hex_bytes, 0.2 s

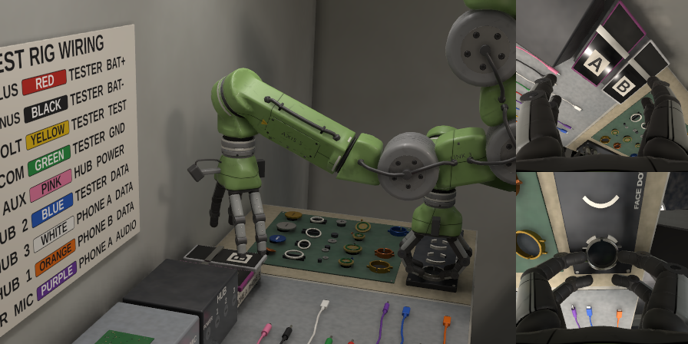R 353 590 1298, 1 100 0, 95 -1 -30, 39, tips 18 -27 131, 18 28 131, -18 21 129, -18 -21 129. L -28 479 1218, 0 100 1, -37 -1 93, 126, tips 18 74 147, 18 -74 147, -18 -74 147, -18 74 147. Base. Camera 1412, 1 29 96, 100 -2 0

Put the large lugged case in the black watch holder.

7FE7FD7FD800800800AAD8007D28078008398068008137FF8007ED7FF800800800800800800000800800800800800800800800800800800800800800800
